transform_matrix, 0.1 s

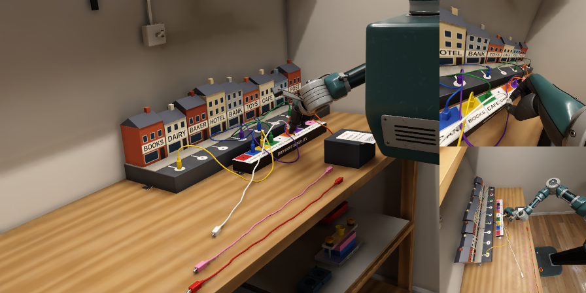R 580 -407 94, 44 -12 -89, 45 -83 33, 1, tips 16 35 124, 16 57 125, 6 45 63, -10 43 55, -22 42 50. Base. Camera -221 846 550, 62 -71 -32, -77 -64 -8
matrix: 0.779 0.450 0.436 0.580 0.547 -0.828 -0.123 -0.407 0.306 0.335 -0.891 0.094; gripper: 0.001; thumb: 0.016 0.035 0.124; index: 0.016 0.057 0.125; middle: 0.006 0.045 0.063; ring: -0.010 0.043 0.055; little: -0.022 0.042 0.050
base: 0.000 0.000 0.000

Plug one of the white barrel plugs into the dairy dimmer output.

matrix: 0.794 0.340 0.504 0.593 0.435 -0.897 -0.080 -0.423 0.425 0.282 -0.860 0.096; gripper: 0.000; thumb: 0.018 0.049 0.120; index: 0.018 0.043 0.120; ring: -0.010 0.043 0.056; little: -0.021 0.042 0.051
